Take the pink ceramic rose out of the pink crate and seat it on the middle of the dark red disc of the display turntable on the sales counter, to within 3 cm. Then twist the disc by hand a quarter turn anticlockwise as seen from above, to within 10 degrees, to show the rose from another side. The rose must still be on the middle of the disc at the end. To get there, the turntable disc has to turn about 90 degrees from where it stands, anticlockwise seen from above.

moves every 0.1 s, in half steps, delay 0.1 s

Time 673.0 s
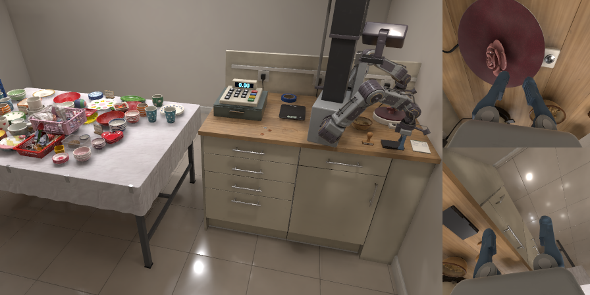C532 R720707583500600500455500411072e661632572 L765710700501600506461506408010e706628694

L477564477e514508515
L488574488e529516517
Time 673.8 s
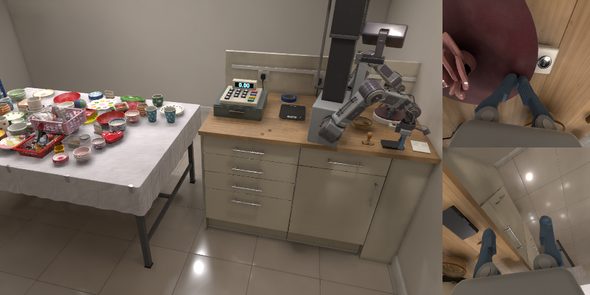C532 R721707583500600500455500411072e661631572 L763725698500600500461500408000e712632696

hold
hold
L503510498500492500500
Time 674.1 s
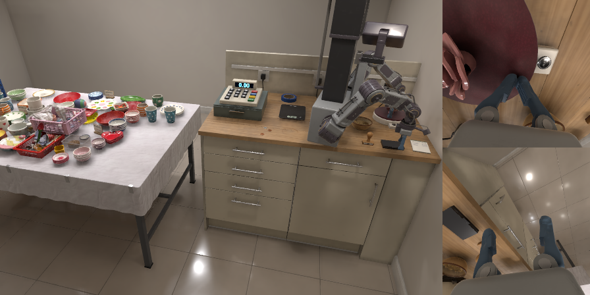C532 R721707583500600500455500411072e661632572 L763725698500600500461500408000e712632696

L509508495500484500500
L516508492500470500500
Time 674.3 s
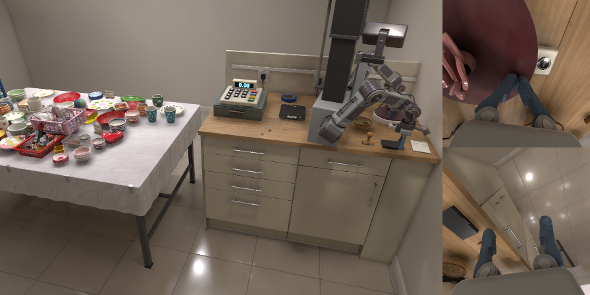C532 R721707583500600500455500411072e661632572 L764725697500600500465500406000e713632696

L523508491500462500500
L527508491500454500500
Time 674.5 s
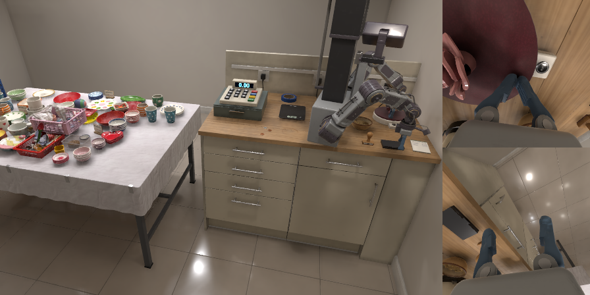C532 R721707583500600500455500411072e661632572 L765725697500600500474500403000e714633697

L530508491500452500500
L531508493500450500500
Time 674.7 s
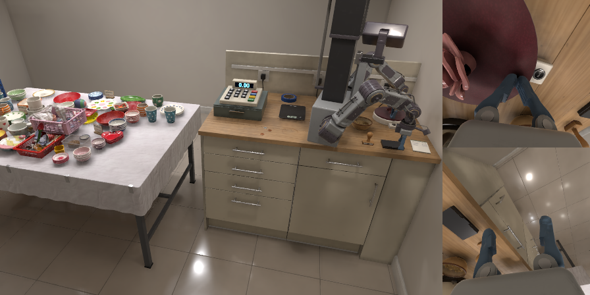C532 R721707583500600500455500411072e661632572 L768725696500600500488500401000e716634697

L532508495500450500500
L531508497500450500500
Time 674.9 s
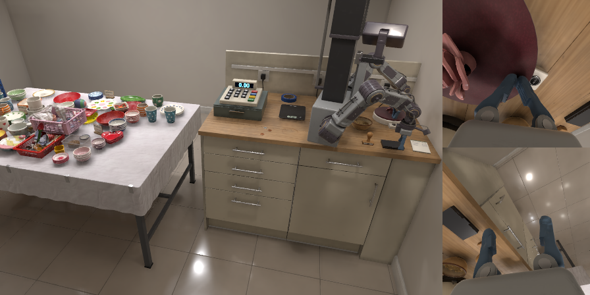C532 R721707583500600500455500411072e661632572 L771725695500600500502500400000e718635697

L531508500500450500500
L530508503500450500500
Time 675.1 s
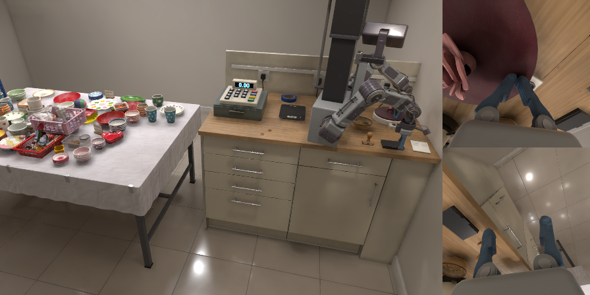C532 R721707583500600500455500411072e661632572 L773725695500600500516500401000e719636697

L531508505500448500500
L530508507500448500500
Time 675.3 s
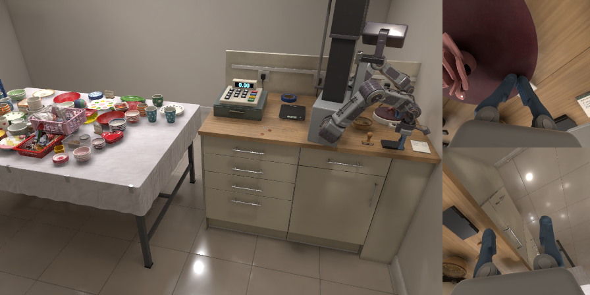C532 R721707583500600500455500411072e661632572 L777725695500600500534500406000e721638697

L530508510500450500500
L529508513500450500500
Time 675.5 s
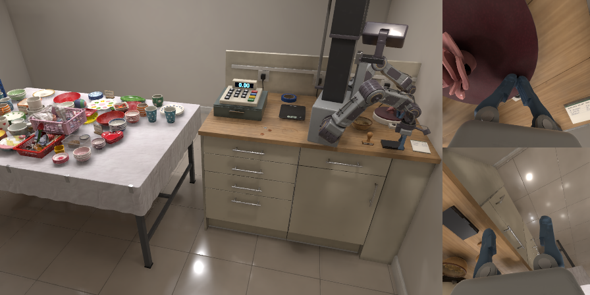C532 R721707583500600500455500411072e661632572 L779725695500600500544500410000e723639698

L528508516500450500500
L528508518500450500500
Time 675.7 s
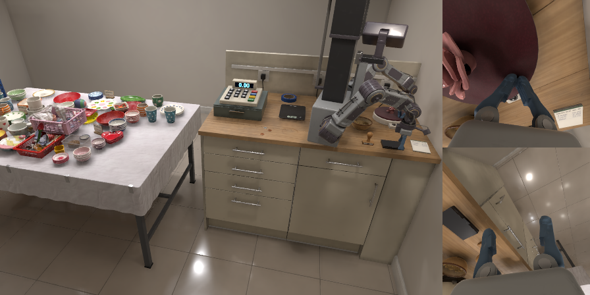C532 R721707583500600500455500411072e661632572 L781725696500600500556500417000e725641698

L526508519500450500500
L524508520500448500500
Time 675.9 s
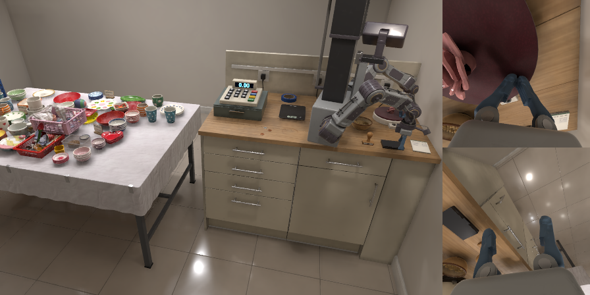C532 R721707583500600500455500411072e661632572 L784725698500600500570500428000e726643699

L523508523500448500500
L522508524500450500500
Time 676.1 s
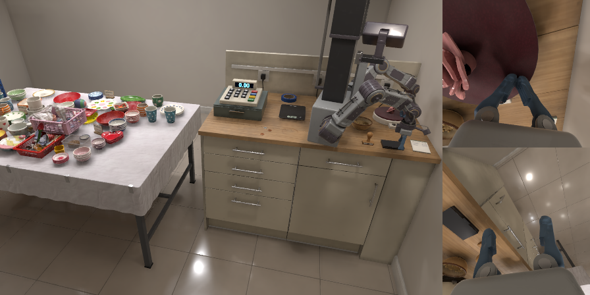C532 R721707583500600500455500411072e661632572 L786725699500600500577500436000e728644699

L518508526500452500500
L515508524500458500500
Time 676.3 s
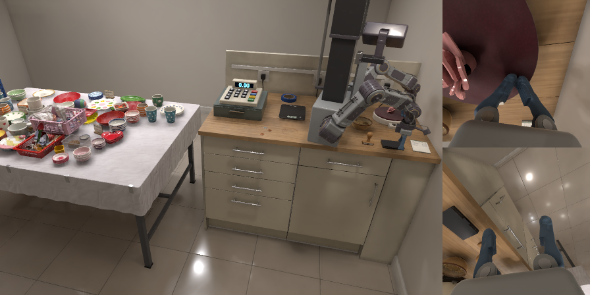C532 R721707583500600500455500411072e661632572 L788725701500600499585500448000e729646700

L510508520500466500500
L504508514500478500500
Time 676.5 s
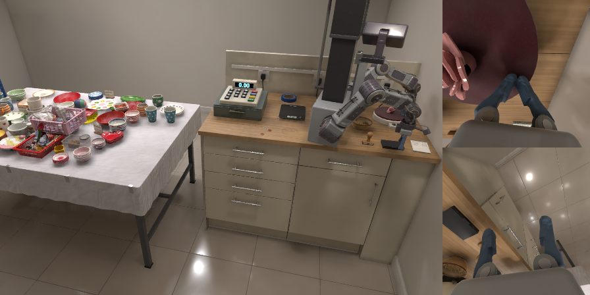C532 R721707583500600500455500411072e661632572 L789725703500600499590500457000e730647701

hold
hold
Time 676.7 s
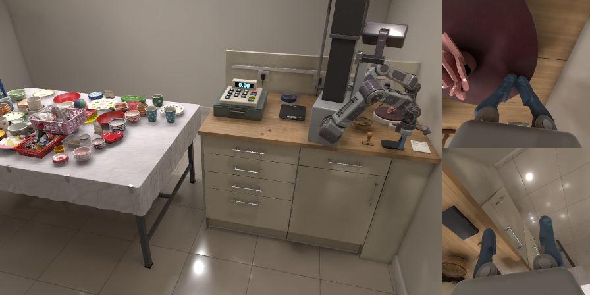C532 R721707583500600500455500411072e661632572 L790725703500600499592499461000e730648701

hold
hold
L496488500
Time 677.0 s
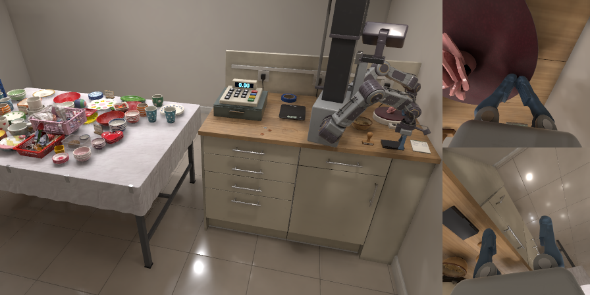C532 R721707583500600500455500411072e661632572 L790725704501600499592499462000e730648701

L494466501501500502500
L495434503
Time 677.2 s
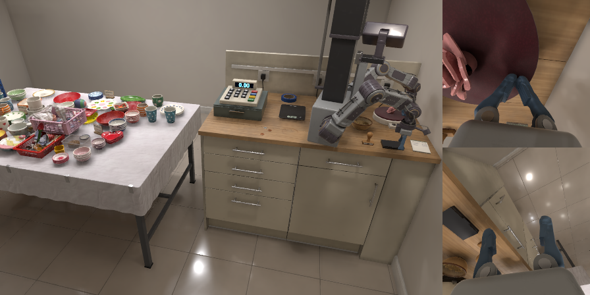C532 R720707583500600500455500411072e661632572 L789724704500600500592500462000e729647701

L494412506500500500540
L481398511500500500540
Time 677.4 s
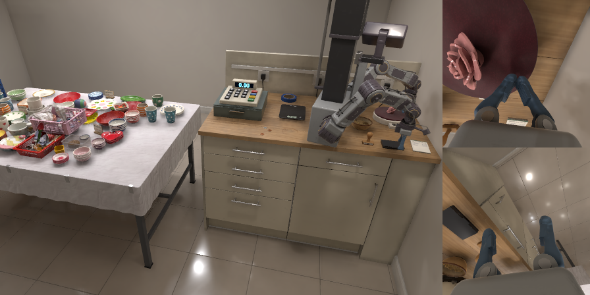C532 R720707583500600500455500411072e661632572 L789717704500600500592500462000e727644699

L464394522500500500540
L445398533501500502540
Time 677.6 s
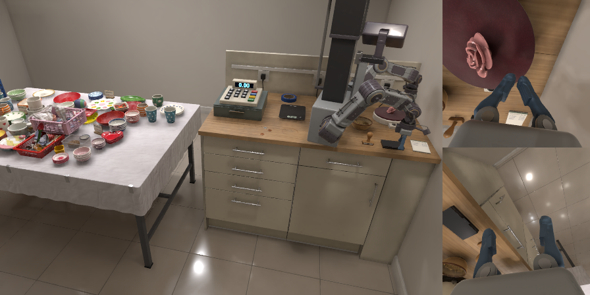C532 R720707583500600500455500411072e661632572 L787708705500600500592499461011e724640699

L435408539501500502540
L435426539501500502540
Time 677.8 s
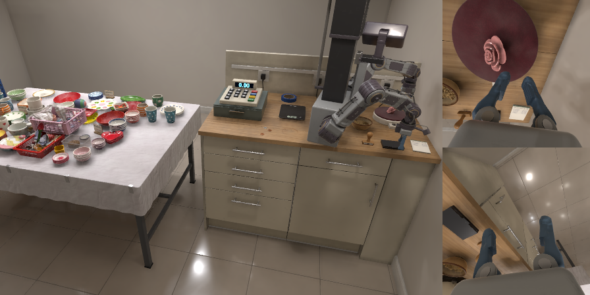C532 R720707583500600500455500411072e661632572 L782700709501600500592499461029e718636699

L445444533501500502540
L464466522501500502534
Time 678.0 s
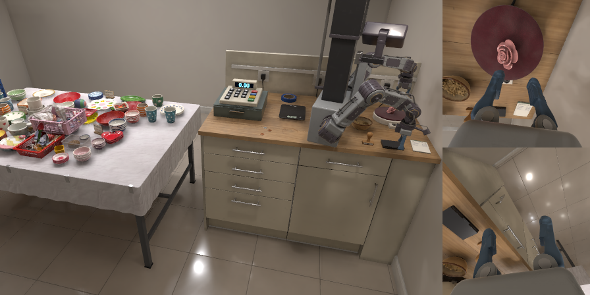C532 R720707583500600500455500411072e661632572 L777695712501600500592499461047e713633699

hold
hold
